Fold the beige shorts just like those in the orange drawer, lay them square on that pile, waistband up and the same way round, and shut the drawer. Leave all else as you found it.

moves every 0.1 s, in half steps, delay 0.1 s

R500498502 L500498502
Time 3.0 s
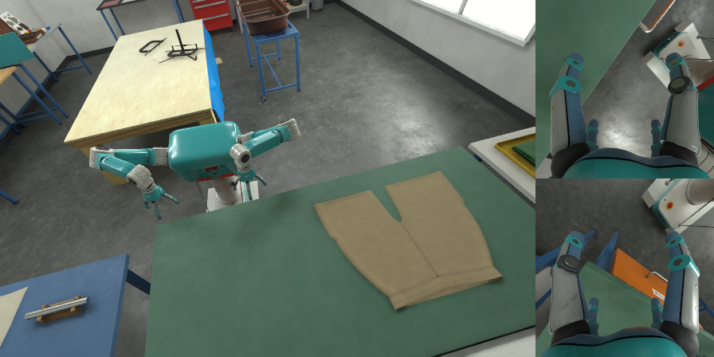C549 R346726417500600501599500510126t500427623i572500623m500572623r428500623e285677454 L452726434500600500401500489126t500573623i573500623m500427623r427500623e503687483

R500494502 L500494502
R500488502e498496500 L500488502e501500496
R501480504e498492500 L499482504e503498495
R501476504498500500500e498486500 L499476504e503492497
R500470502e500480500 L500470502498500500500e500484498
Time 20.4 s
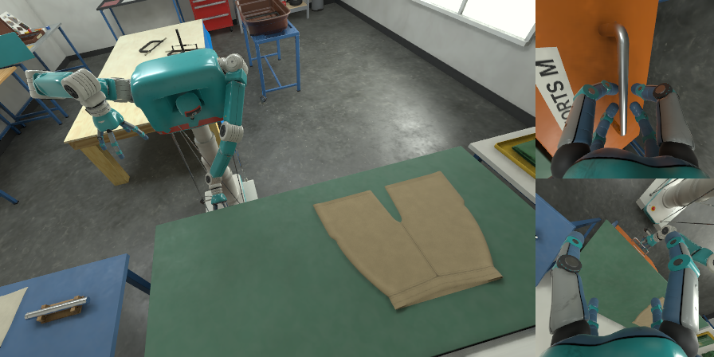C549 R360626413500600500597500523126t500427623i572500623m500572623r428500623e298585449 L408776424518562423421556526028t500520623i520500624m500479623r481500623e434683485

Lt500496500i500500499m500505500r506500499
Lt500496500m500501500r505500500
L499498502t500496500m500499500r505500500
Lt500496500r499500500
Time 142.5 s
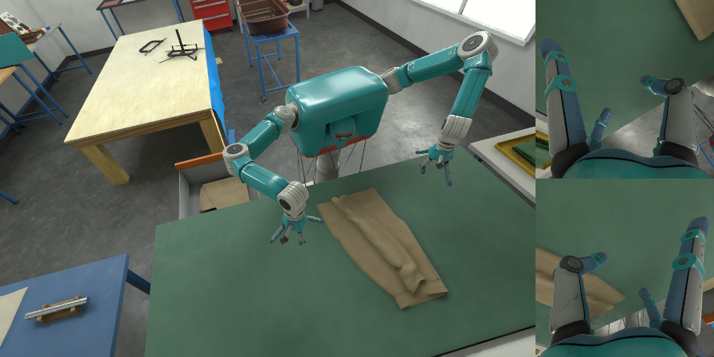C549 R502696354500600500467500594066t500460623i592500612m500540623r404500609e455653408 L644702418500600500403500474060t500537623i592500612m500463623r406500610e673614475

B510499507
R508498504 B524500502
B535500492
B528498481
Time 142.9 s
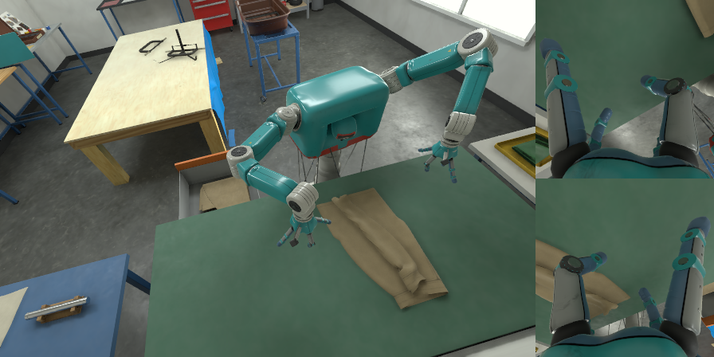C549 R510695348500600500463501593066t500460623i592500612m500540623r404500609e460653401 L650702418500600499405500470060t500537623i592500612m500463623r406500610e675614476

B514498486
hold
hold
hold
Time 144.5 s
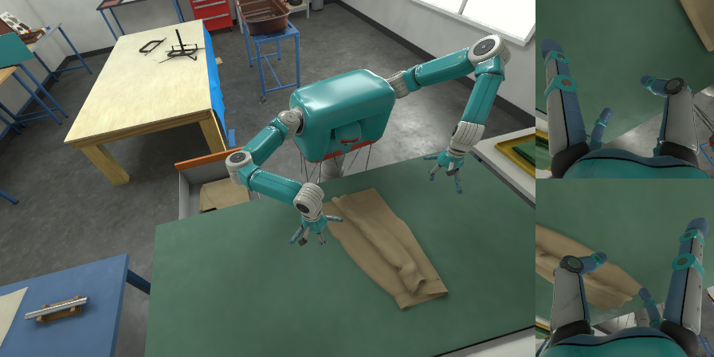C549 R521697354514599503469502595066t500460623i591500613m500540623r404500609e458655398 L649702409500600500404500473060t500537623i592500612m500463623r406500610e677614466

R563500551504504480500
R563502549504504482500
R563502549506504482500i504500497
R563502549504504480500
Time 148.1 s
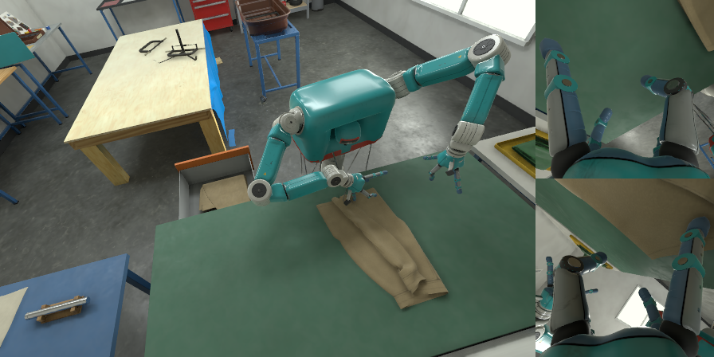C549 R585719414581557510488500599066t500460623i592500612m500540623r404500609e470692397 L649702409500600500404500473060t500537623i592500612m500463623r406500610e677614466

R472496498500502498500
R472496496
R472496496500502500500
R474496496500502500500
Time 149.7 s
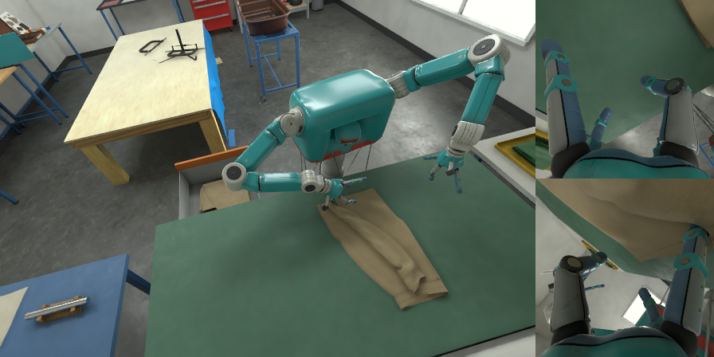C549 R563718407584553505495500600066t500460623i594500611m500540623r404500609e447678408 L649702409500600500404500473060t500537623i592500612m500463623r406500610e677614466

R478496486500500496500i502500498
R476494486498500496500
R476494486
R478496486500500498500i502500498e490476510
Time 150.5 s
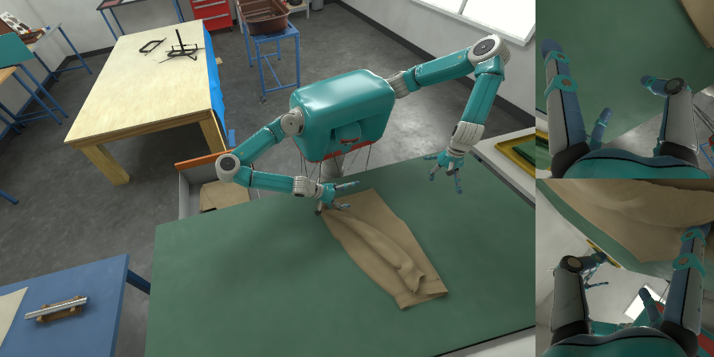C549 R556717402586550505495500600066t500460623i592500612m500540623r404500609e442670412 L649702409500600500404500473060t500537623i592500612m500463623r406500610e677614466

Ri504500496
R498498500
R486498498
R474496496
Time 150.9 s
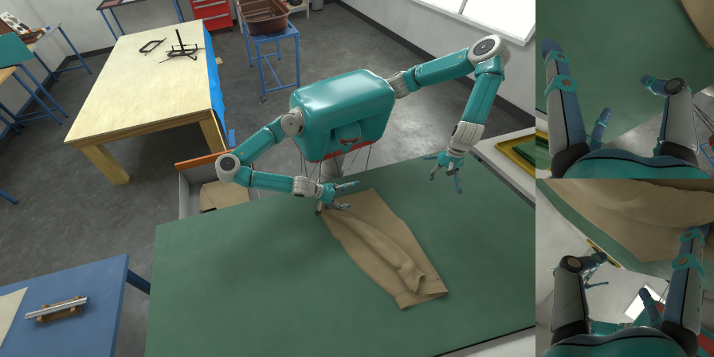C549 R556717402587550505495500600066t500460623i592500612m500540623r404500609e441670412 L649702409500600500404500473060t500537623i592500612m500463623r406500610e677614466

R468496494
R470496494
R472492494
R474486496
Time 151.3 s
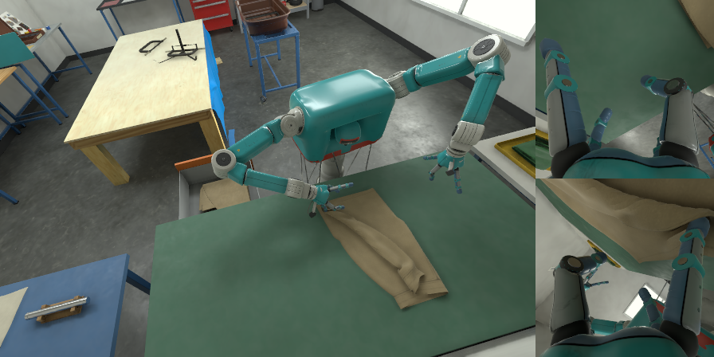C549 R549717400587550505495500600066t500460623i592500612m500540623r404500609e438668417 L649702409500600500404500473060t500537623i592500612m500463623r406500610e677614466

R478480496
R482478496
R494474494500500502500
R504470494
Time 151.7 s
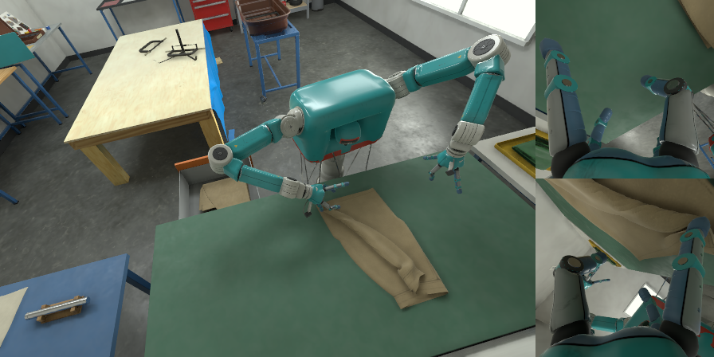C549 R545713399586550505495500600066t500460623i592500612m500540623r404500609e435665421 L649702409500600500404500473060t500537623i592500612m500463623r406500610e677614466

R508468494500500502500
R508468494500500502500
R508468494500500502500
R510468492498500502500
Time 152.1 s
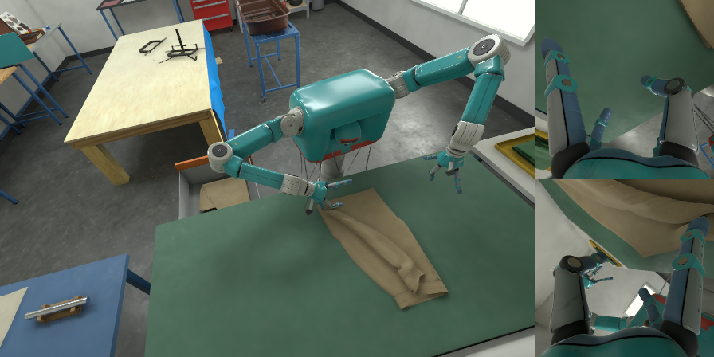C549 R547707397585552505495500600066t500460623i592500612m500540623r404500609e435662420 L649702409500600500404500473060t500537623i592500612m500463623r406500610e677614466

R512472490498500502500
R516476490500500502500
R522484488
R524490488500502502500
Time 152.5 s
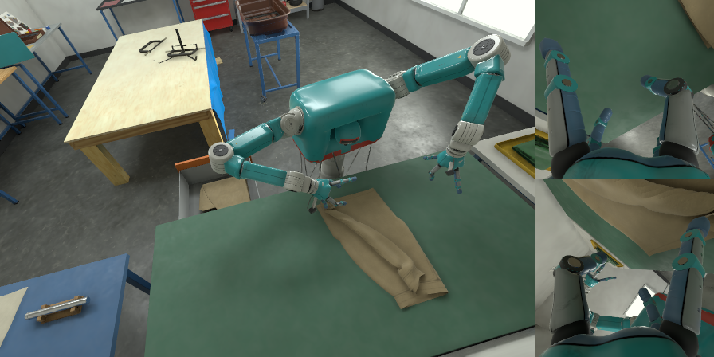C549 R550702395585553504495500600066t500460623i592500612m500540623r404500609e437660418 L649702409500600500404500473060t500537623i592500612m500463623r406500610e677614466

R526490486
R526490486
R526490486
R526490486500502500500
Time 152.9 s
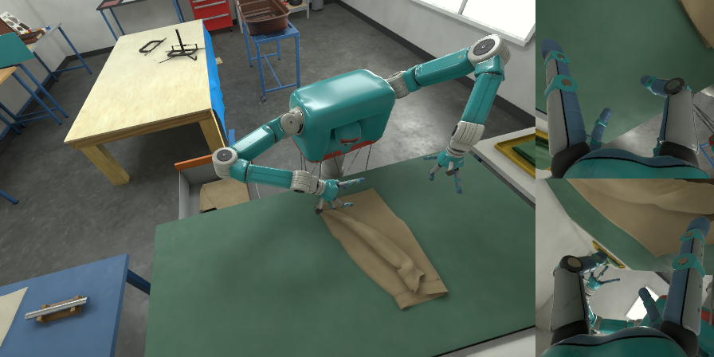C549 R556700392584554504496500600066t500460623i592500612m500540623r404500609e442662412 L649702409500600500404500473060t500537623i592500612m500463623r406500610e677614466

R526490488500502502500
R526490488
R526490486
R524492486
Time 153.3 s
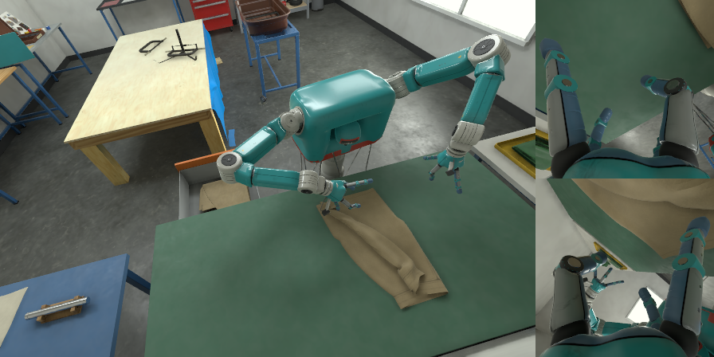C549 R561699389584555503496500600066t500460623i592500612m500540623r404500609e446664407 L649702409500600500404500473060t500537623i592500612m500463623r406500610e677614466

R526490486500502500500
R526490486
R526490486500502502500
R524492488
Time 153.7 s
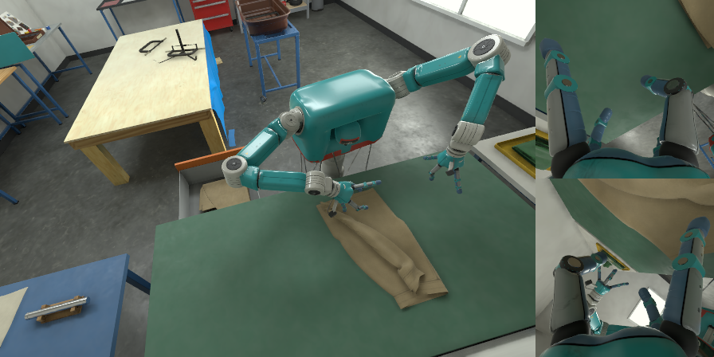C549 R567697386584555502497500600066t500460623i592500612m500540623r404500609e452665403 L649702409500600500404500473060t500537623i592500612m500463623r406500610e677614466

R526490488
R526490486
R526490486
R524490488498502502500
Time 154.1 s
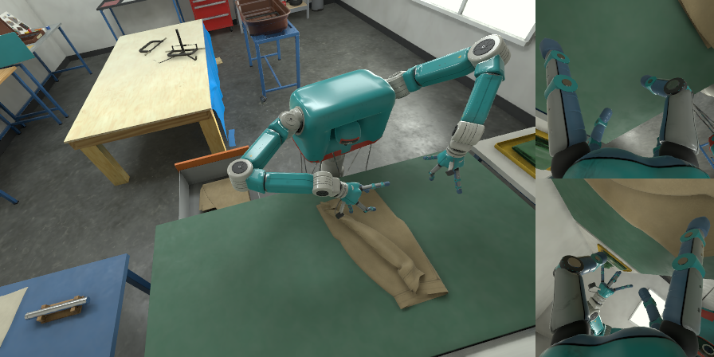C549 R573696382583555502498500600066t500460623i592500612m500540623r404500609e457666398 L649702409500600500404500473060t500537623i592500612m500463623r406500610e677614466

R514492494
R504496498
hold
hold
R526508496500500504500
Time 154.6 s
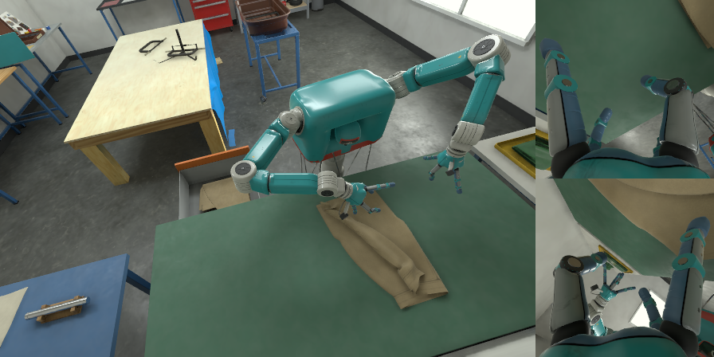C549 R575695381583556501498500600066t500460623i592500612m500540623r404500609e461666396 L649702409500600500404500473060t500537623i592500612m500463623r406500610e677614466

R550518489500498510500
R562524485500498514500
R562524485500498514500
R560524487500498512500
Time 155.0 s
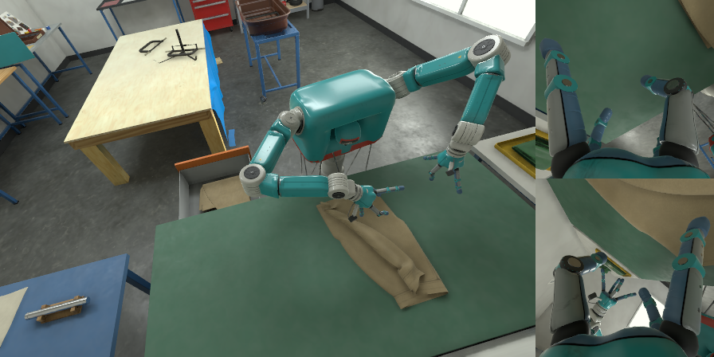C549 R584699379579561502497500600066t500460623i592500612m500540623r404500609e470667391 L649702409500600500404500473060t500537623i592500612m500463623r406500610e677614466

R560524487500500512500e576498477
R560524487500500514500
R562522487500498514500
R560524487500498512500
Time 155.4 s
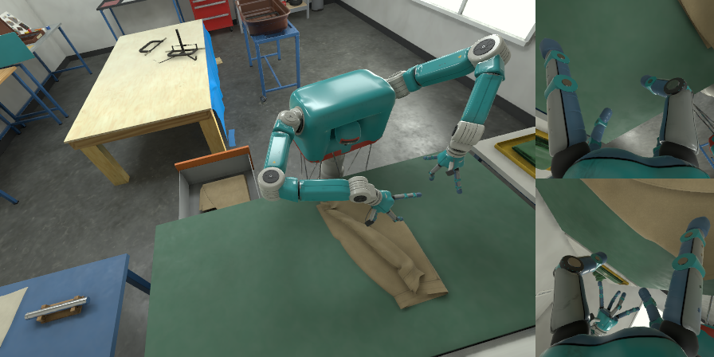C549 R597705376573568503496500600066t500460623i592500612m500540623r404500609e487667386 L649702409500600500404500473060t500537623i592500612m500463623r406500610e677614466

R560524485498500512500
R558526487498500512500
R556530489498498512500
R548540491500500512500
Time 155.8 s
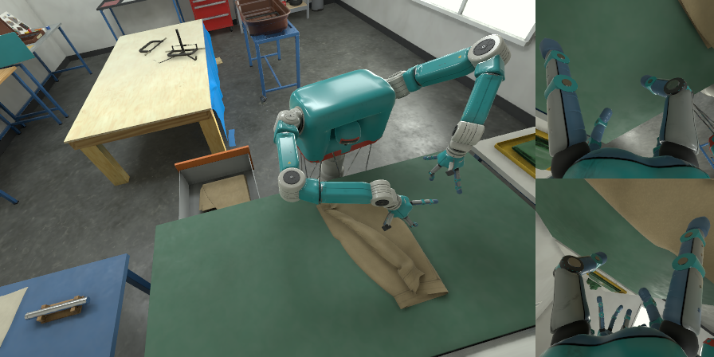C549 R610711372566575503495500600066t500460623i592500612m500540623r404500609e504669385 L649702409500600500404500473060t500537623i592500612m500463623r406500610e677614466

R540548493500500512500
R522552494498500510500
R506546494498500508500
R498528496
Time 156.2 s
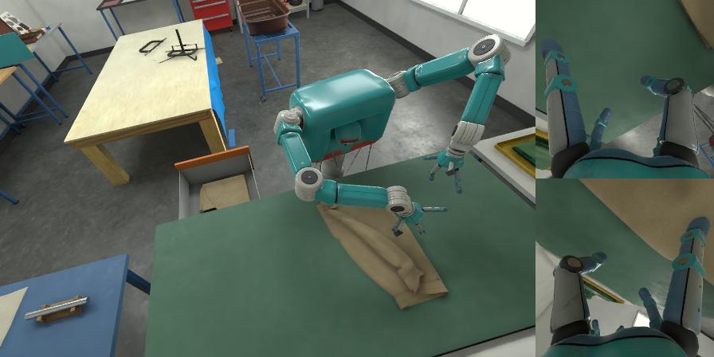C549 R619722370559580504494499600066t500460623i592500612m500540623r404500609e517672387 L649702409500600500404500473060t500537623i592500612m500463623r406500610e677614466

R500508500500502502500
hold
hold
hold
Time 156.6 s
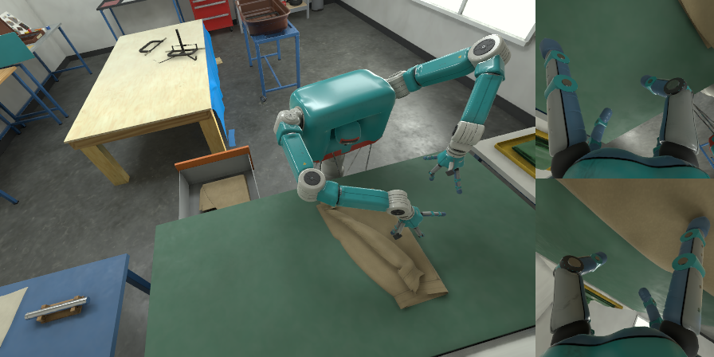C549 R619726370557582503495500600066t500460623i592500612m500540623r404500609e518674387 L649702409500600500404500473060t500537623i592500612m500463623r406500610e677614466

hold
R486496498
R474496496
R468498494
R468498494500498500500
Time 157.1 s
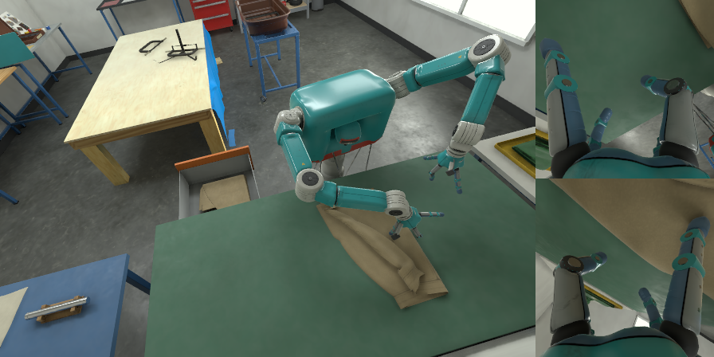C549 R616726369557582503495500600066t500460623i592500612m500540623r404500609e516674387 L649702409500600500404500473060t500537623i592500612m500463623r406500610e677614466

R468496494
R468496496
R468496496
R468496494498500498500
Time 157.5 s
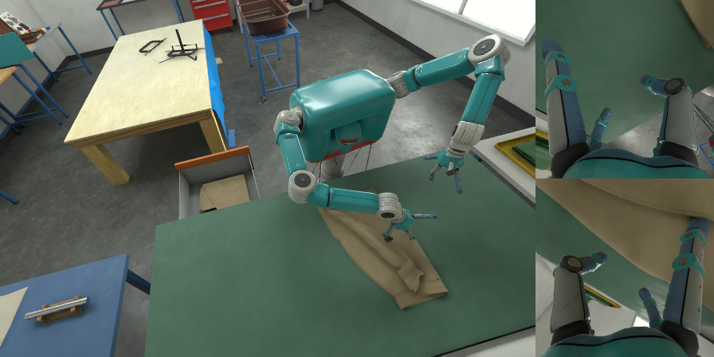C549 R609726367557582503494500600066t500460623i592500612m500540623r404500609e509674386 L649702409500600500404500473060t500537623i592500612m500463623r406500610e677614466

R470494494500500496500
R470492494500500494500
R470490496500500494500
R468488496500500492500
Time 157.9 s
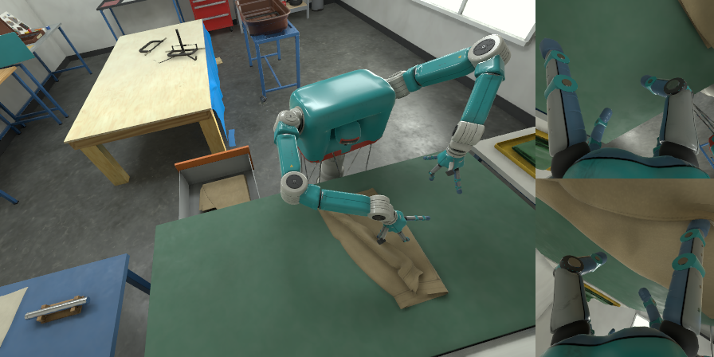C549 R603725366560580503495500600066t500460623i592500612m500540623r404500609e502674385 L649702409500600500404500473060t500537623i592500612m500463623r406500610e677614466

R468490496500500492500
R468490494500500494500
R470490494500500494500
R470490494500500492500
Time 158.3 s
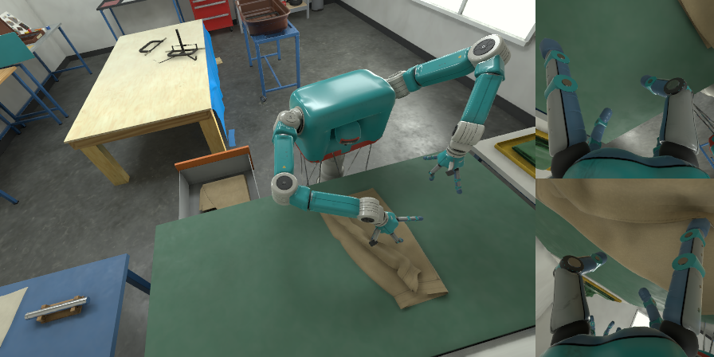C549 R596723364564577503495500600066t500460623i592500612m500540623r404500609e494675386 L649702409500600500404500473060t500537623i592500612m500463623r406500610e677614466

R470490494500500492500
R468490496500500492500
R470490496500500490500
R468492496502500490500
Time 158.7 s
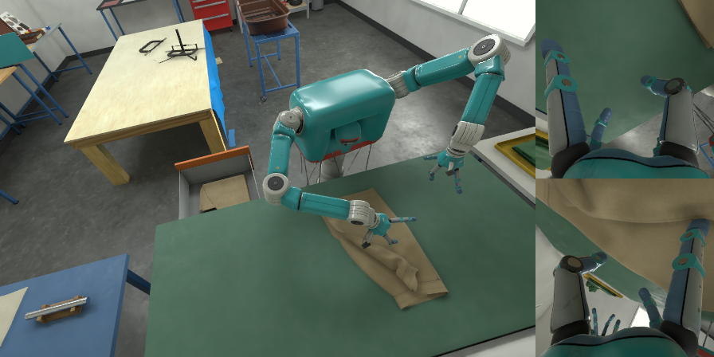C549 R590721363568573503495501600066t500460623i592500612m500540623r404500609e486676387 L649702409500600500404500473060t500537623i592500612m500463623r406500610e677614466

R468490494500500490500
R468490496500500490500
R470490496500500490500
R470492496500498490500
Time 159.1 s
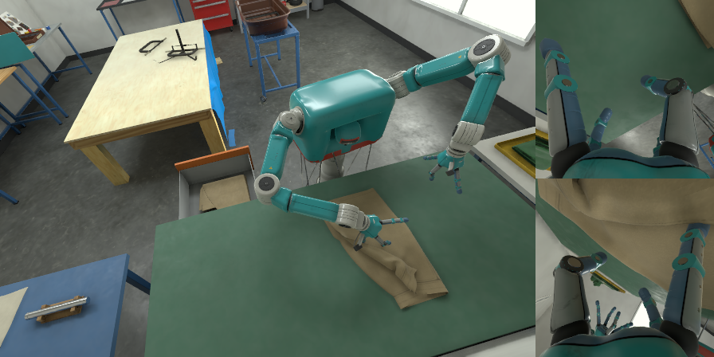C549 R583720361573568504495500600066t500460623i592500612m500540623r404500609e479678389 L649702409500600500404500473060t500537623i592500612m500463623r406500610e677614466

R468492496500498490500
R470492494500500490500
R482492498
R494496500
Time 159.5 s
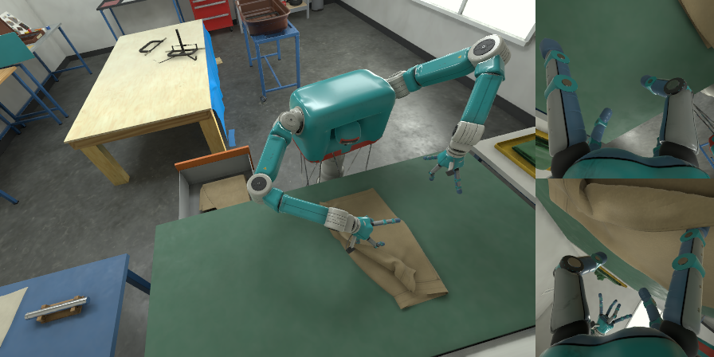C549 R577719360578562504494500600066t500460623i592500612m500540623r404500609e472680392 L649702409500600500404500473060t500537623i592500612m500463623r406500610e677614466

hold
R500498502
hold
hold
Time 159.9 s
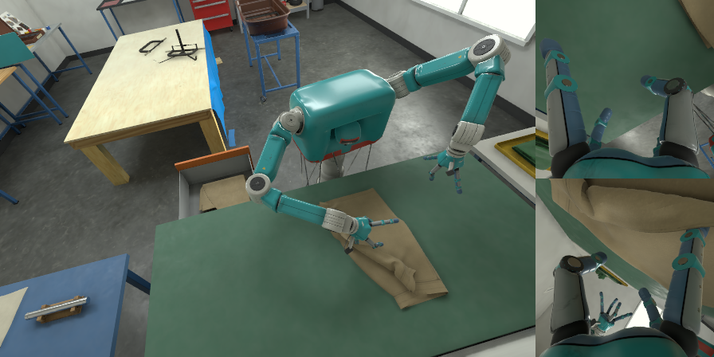C549 R577718359579562504494500600066t500460623i592500612m500540623r404500609e471680392 L649702409500600500404500473060t500537623i592500612m500463623r406500610e677614466

R486496494500502496500
R474494484500504492500
R468492480502504492500
R470490480500504492500
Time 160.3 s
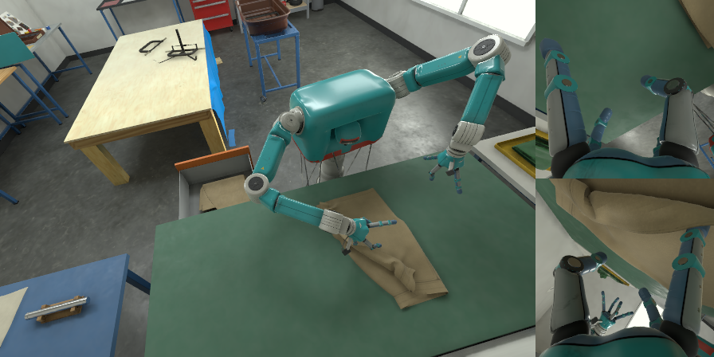C549 R574718358580560503496500600066t500460623i592500612m500540623r404500609e469681394 L649702409500600500404500473060t500537623i592500612m500463623r406500610e677614466

R472486484500506492500
R474480486500506492500
R480472488500506494500
R488472488500508496500
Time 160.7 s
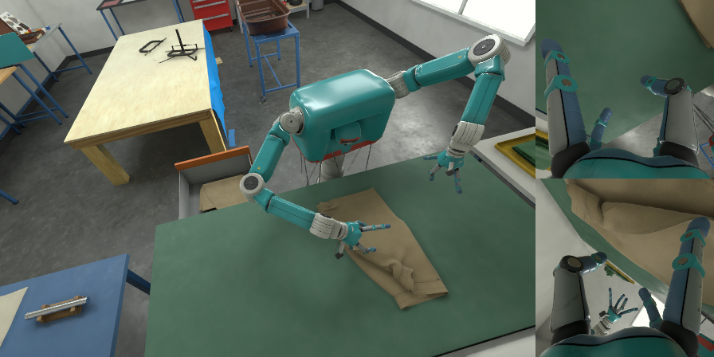C549 R568715353584555500500500600066t500460623i592500612m500540623r404500609e465682396 L649702409500600500404500473060t500537623i592500612m500463623r406500610e677614466

R500468490500508496500
R510466490500508498500
R516466490500508500500
R516466490500508500500
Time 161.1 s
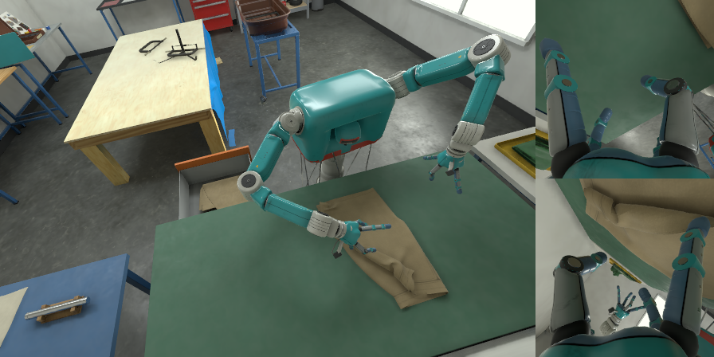C549 R568709351585553496505500600066t500460623i592500612m500540623r404500609e464679396 L649702409500600500404500473060t500537623i592500612m500463623r406500610e677614466

R516466490500508500500
R518468488498510500500
R524478488498510500500
R530488488500510500500
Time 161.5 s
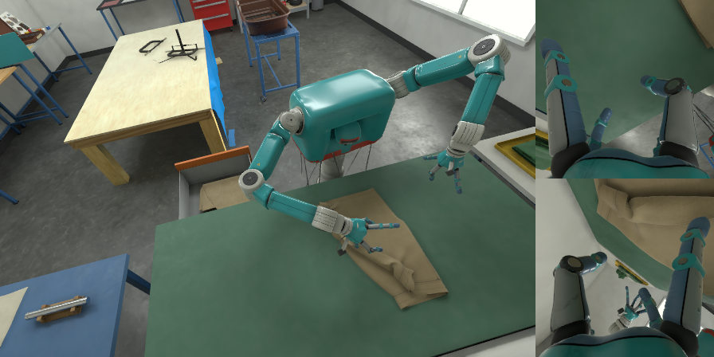C549 R572703348584553490512500599066t500460623i592500612m500540623r404500609e466675394 L649702409500600500404500473060t500537623i592500612m500463623r406500610e677614466

R532494486500510502500
R532494486500510502500
R532492486500510500500
R532494488500510500500
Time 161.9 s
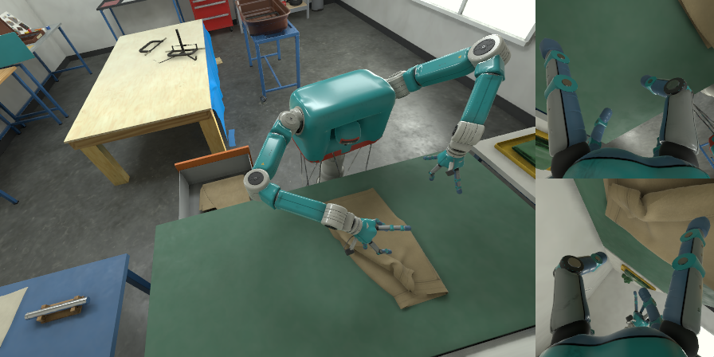C549 R578702345583554484519500598066t500460623i592500612m500540623r404500609e472672391 L649702409500600500404500473060t500537623i592500612m500463623r406500610e677614466

R532494486500512500500
R534492486500512502500
R532492486500510502500
R532494486500510500500
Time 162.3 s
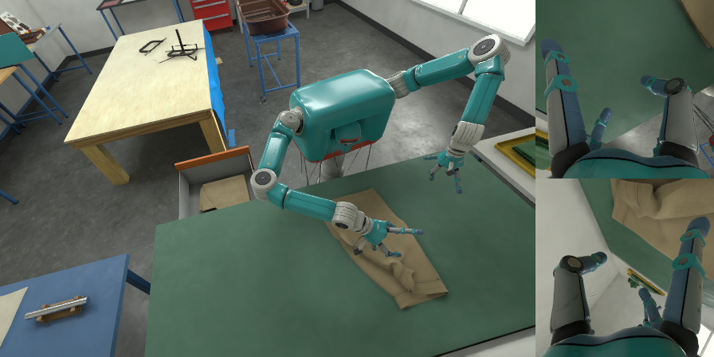C549 R585701341581554478527500596066t500460623i592500612m500540623r404500609e479670388 L649702409500600500404500473060t500537623i592500612m500463623r406500610e677614466

R532494486500510500500
R534492486500510502500
R534492486500510502500
R532492488500512500500
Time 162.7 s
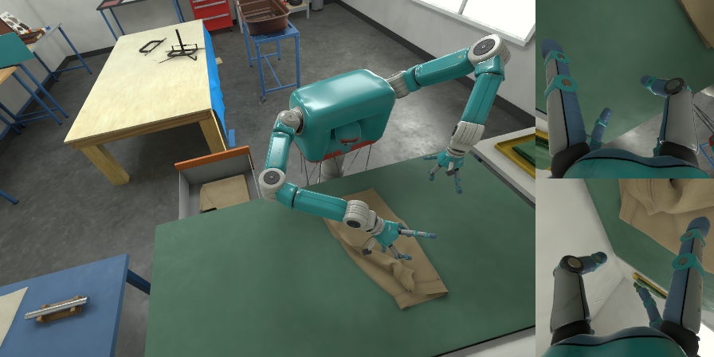C549 R593700338579555472534500594066t500460623i592500612m500540623r404500609e486668386 L649702409500600500404500473060t500537623i592500612m500463623r406500610e677614466

R530494488500512500500e534486494
R532492486500510500500
R532494486500510502500
R530496488500510502500
